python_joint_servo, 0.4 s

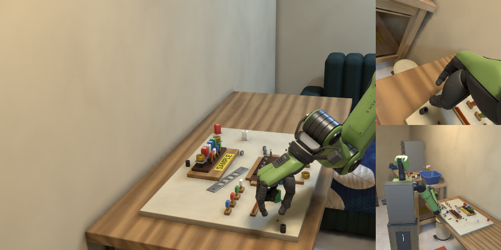R joints 5 26 129 -102 41, 452 -307 906, 4 -5 -100, 81 -58 6, 14, tips 15 27 124, 15 67 126, 6 44 74, -10 40 66. Torso joints 688. Base. Camera 1270 293 1491, -64 -69 -34, -72 69 -5
arm.servo_j([0.081, 0.449, 2.257, -1.782, 0.711])
arm.gripper.move(0.014)
arm.move_thumb(0.015, 0.027, 0.124)
arm.move_index(0.015, 0.067, 0.126)
arm.move_middle(0.006, 0.044, 0.074)
arm.move_ring(-0.010, 0.040, 0.066)
torso.move(0.688)
base.move(0.000, 0.000, 0.000)

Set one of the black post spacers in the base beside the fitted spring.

arm.servo_j([-0.013, 0.457, 2.332, -1.767, 0.762])
arm.gripper.move(0.015)
arm.move_thumb(0.015, 0.026, 0.124)
arm.move_index(0.015, 0.068, 0.126)
arm.move_ring(-0.010, 0.041, 0.066)
